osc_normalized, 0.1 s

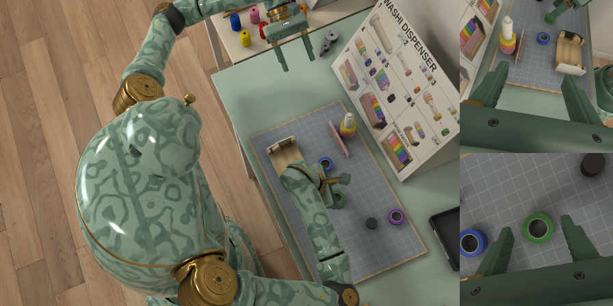R 453 -73 56, 46 -8 -89, -16 -99 0, 59. L 499 263 199, 0 -82 -57, -100 0 1, 66. Base. Camera 189 -494 1469, 3 42 -91, 92 -36 -13

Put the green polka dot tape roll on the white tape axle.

[0.001, 0.000, -0.057, 0.001, -0.004, -0.001, -0.07, 0.000, 0.000, 0.000, 0.000, 0.000, 0.000, -0.20, 0.000, 0.000, 0.000]
